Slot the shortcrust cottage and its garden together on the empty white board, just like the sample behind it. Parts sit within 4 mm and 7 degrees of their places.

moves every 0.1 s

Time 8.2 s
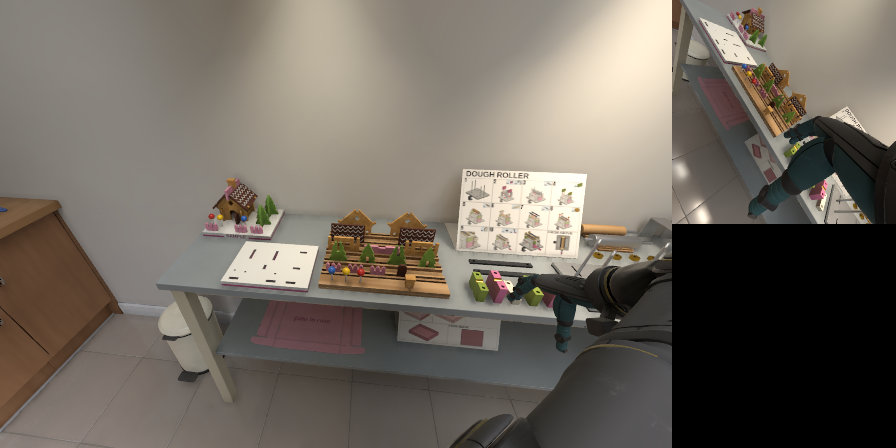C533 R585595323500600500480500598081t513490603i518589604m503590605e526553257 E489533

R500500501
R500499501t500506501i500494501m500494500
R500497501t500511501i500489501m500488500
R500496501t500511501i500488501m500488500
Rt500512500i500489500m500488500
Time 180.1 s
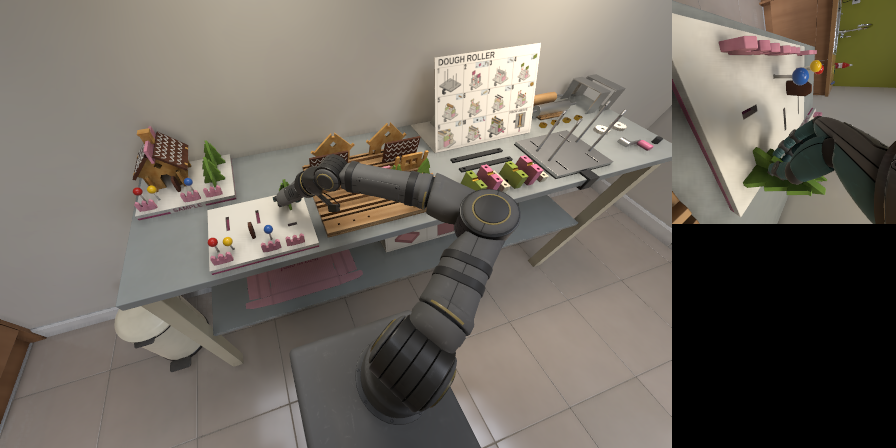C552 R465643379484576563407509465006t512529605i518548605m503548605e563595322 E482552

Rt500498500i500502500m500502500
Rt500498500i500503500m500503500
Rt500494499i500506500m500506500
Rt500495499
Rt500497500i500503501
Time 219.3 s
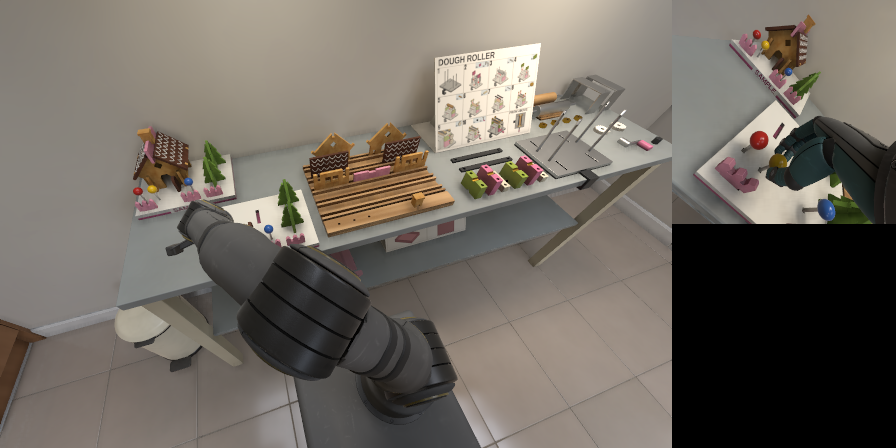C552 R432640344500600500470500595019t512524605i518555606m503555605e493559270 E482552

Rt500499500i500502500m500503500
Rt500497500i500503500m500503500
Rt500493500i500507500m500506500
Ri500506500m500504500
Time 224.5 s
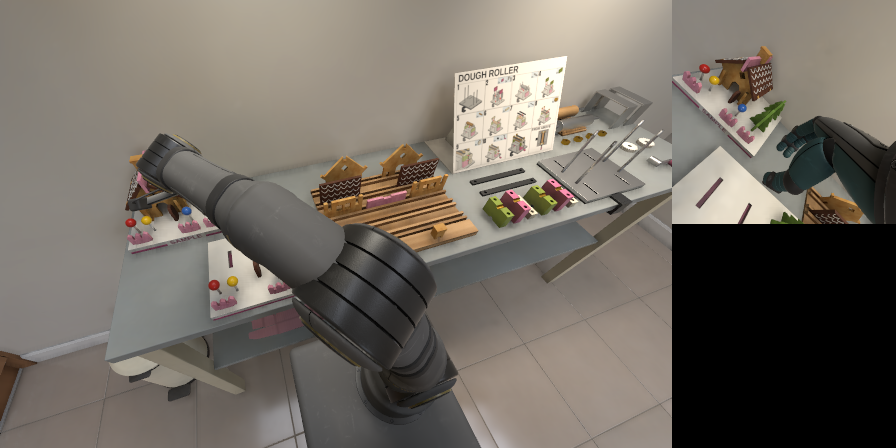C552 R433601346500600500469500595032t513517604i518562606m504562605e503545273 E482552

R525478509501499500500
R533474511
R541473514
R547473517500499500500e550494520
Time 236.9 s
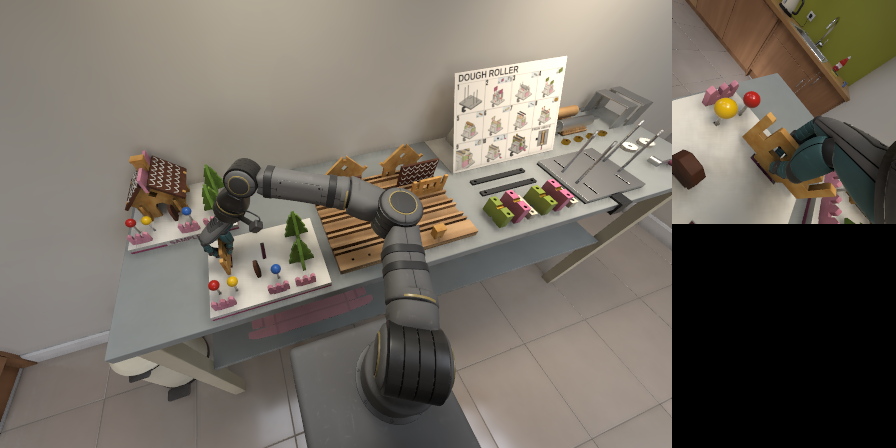C552 R430635338503600500408503460003t512532605i517548605m503547605e528600338 E482552

R500506500
R500506500
R500506500
R501506500e499508501
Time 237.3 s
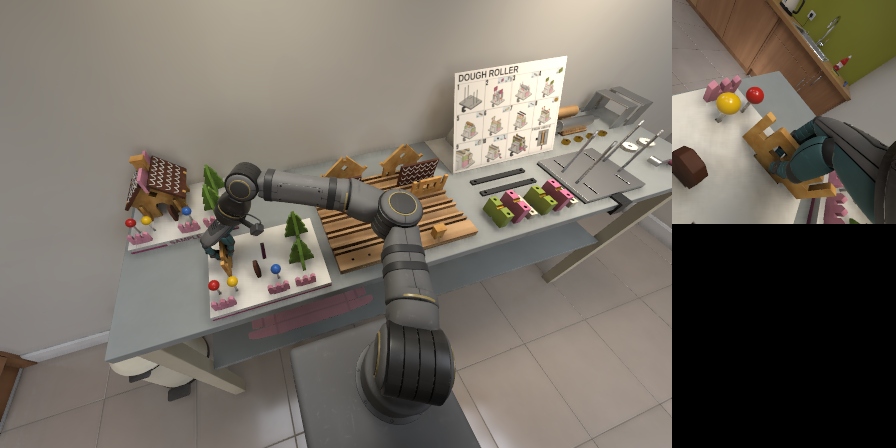C552 R430638338503600501408503460003t512532605i517548605m503547605e528601338 E482552

R501505500e502507500
R501505500
hold
hold
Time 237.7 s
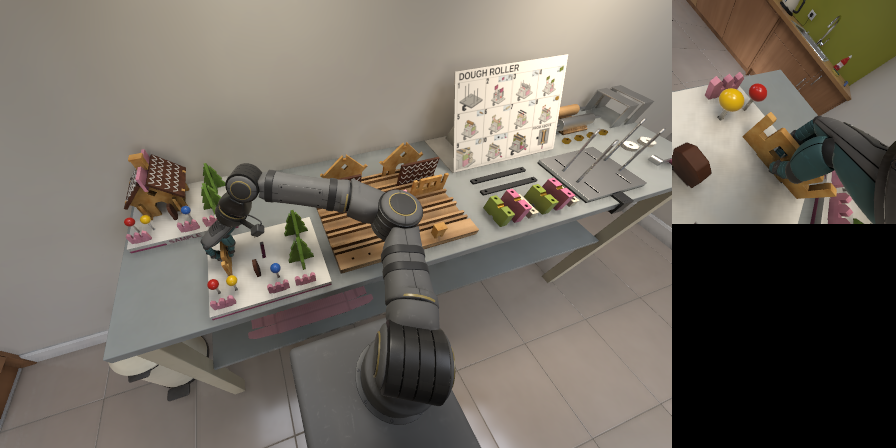C552 R430638338503600500408503460003t512532605i517548605m503547605e528602338 E482552

hold
Rt500507498i500496499m500497499
Rt500499500i500499500m500499500
Ri500501500m500501500
Rt500499500i500502500m500502500
Rt500499500i500503500m500503500
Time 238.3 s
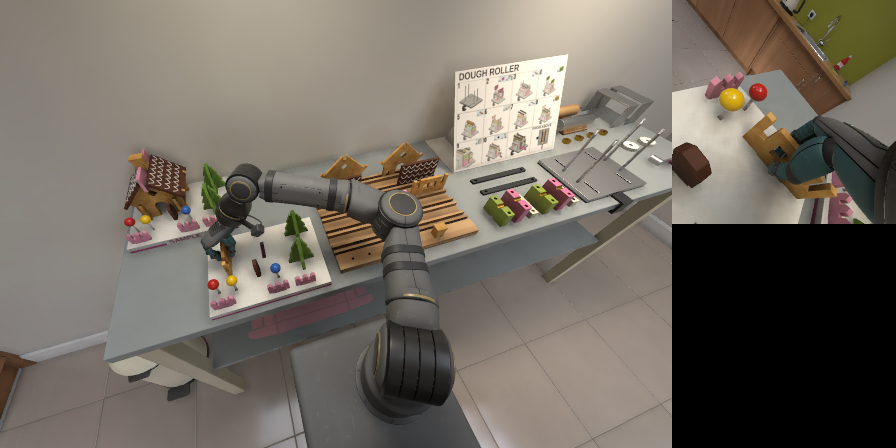C552 R431638338503600500408503460006t512530605i517549605m503548605e528602338 E482552

Rt500498500i500503500m500503500
R500500500t500495500i500505500m500505500
Ri500503500
Rm501503500
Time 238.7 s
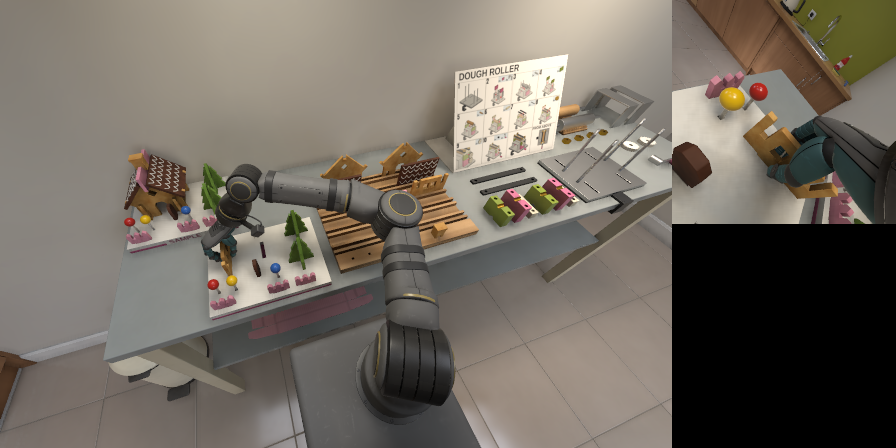C552 R430638338503600500408503460015t512526605i517554605m503553605e528602338 E482552

Ri501500500
R501496501
R501489501
R501476500
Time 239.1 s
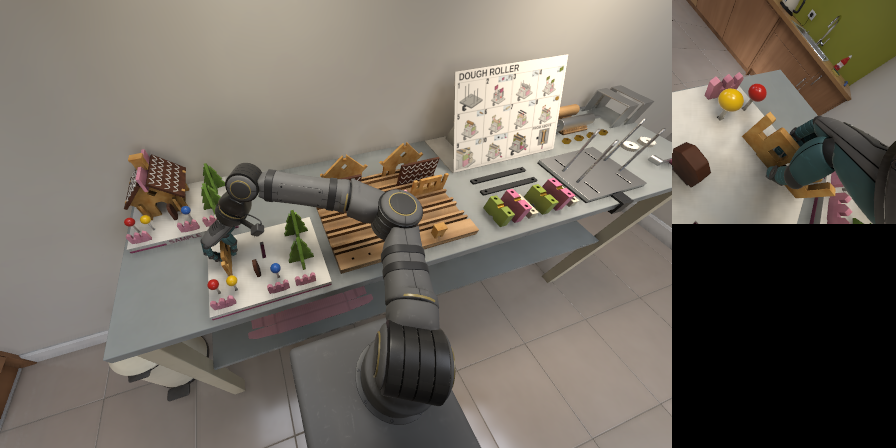C552 R431637338503600501408503460017t512525605i518554605m504554605e528601338 E482552

R500460500
R505451502e498481497
R515450506500502500500e505483497
R529458513500506500500
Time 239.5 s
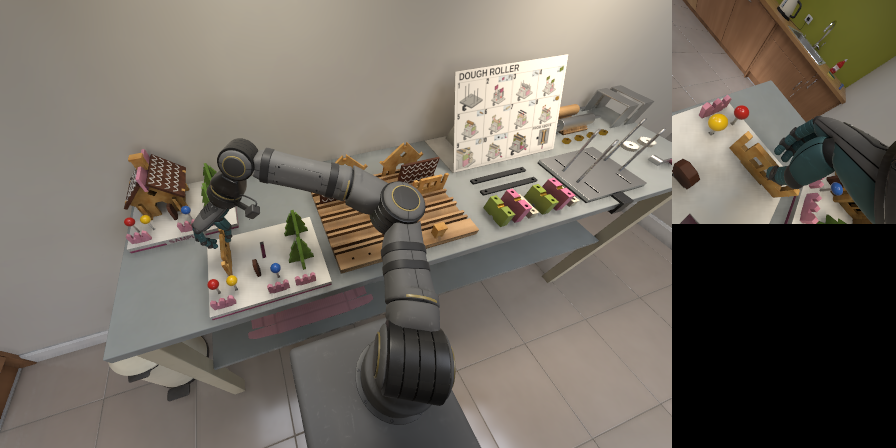C552 R432621338503600501408503461017t512525605i518554605m504554605e528595337 E482552

R543468519500510500500
R553480523500514501500
R557489524500518501500e553500488
R557496524500521500500e553503484
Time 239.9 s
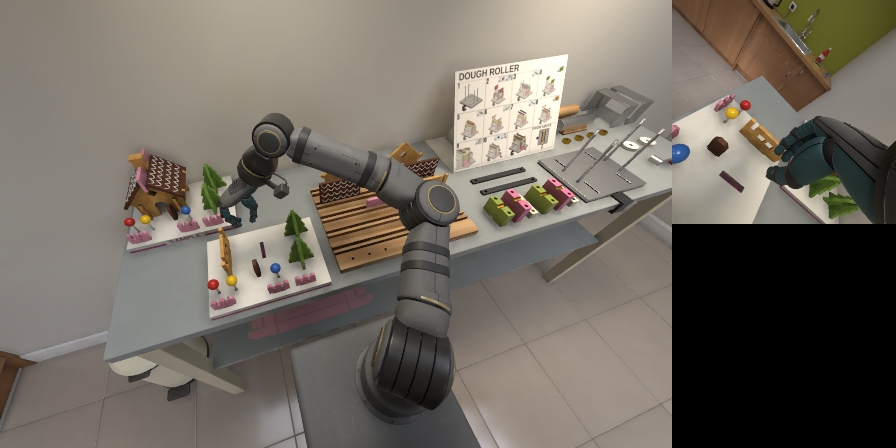C552 R449613346502600501403502476017t512525605i518554605m504554605e544592334 E482552

R556500524500522500500e550505481
R555502524500522500500
R555503524500522500500
R555504524500522500500
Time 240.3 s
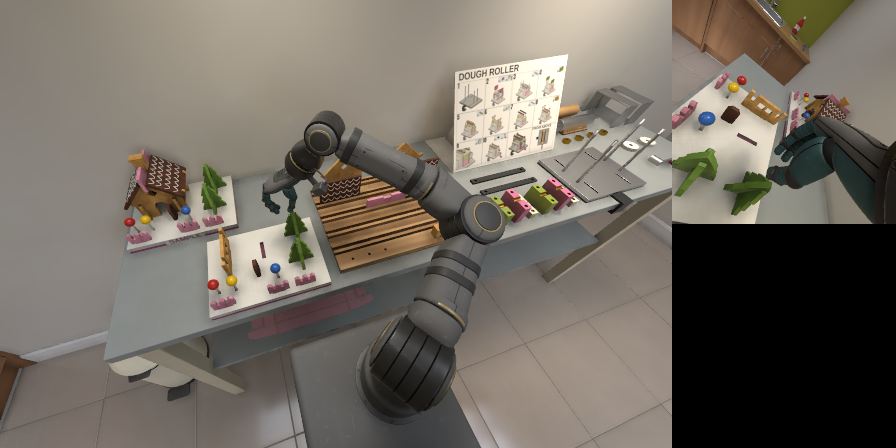C552 R470613355502600500400502504017t512525605i518554605m504554605e562593326 E482552

R555504524500522500500e536505472
R554504524500522500500e532506472
R554504524500523500500e528505472
R554504524500523499500e525504472
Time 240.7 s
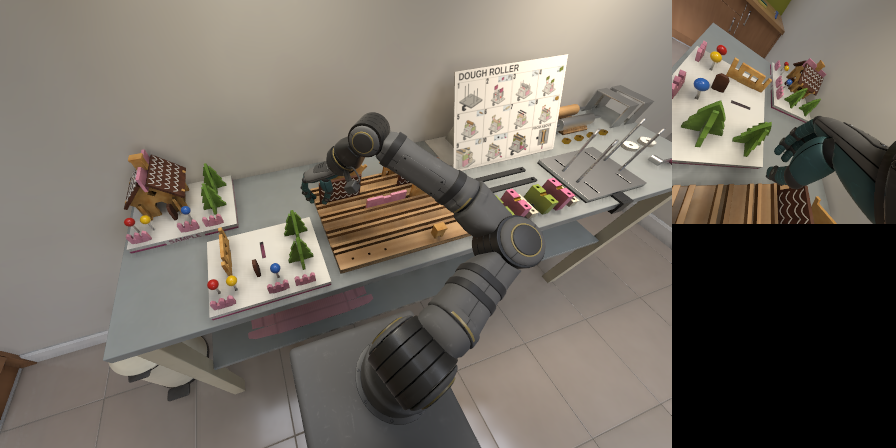C552 R490615363501600500405501532017t512525605i518554605m504554605e574595316 E482552

R555504524500522499500
R555504524500522500500
R555503524500522500500
R554503524501522500500e514501476
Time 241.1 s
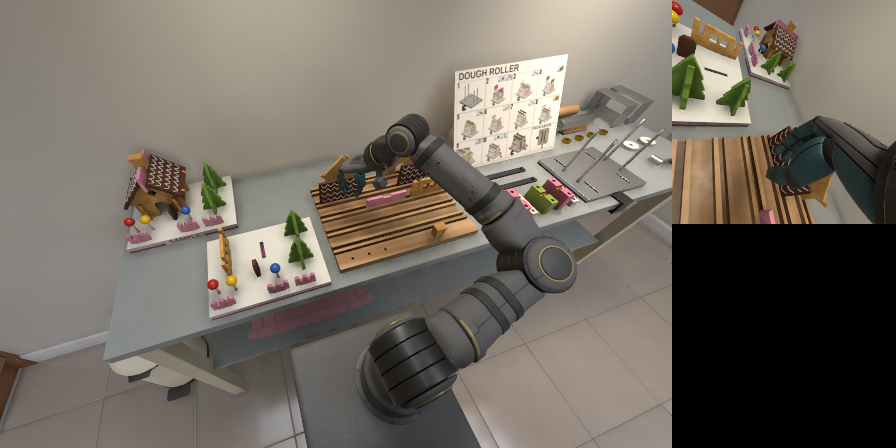C552 R510616372501600499418501557017t512525605i518554605m504554605e582596305 E482552

R554504524501522500500e511502480
R554504524501523500500e509502482
R554504524500523500500e507498484
R554504524500522500500e505499488
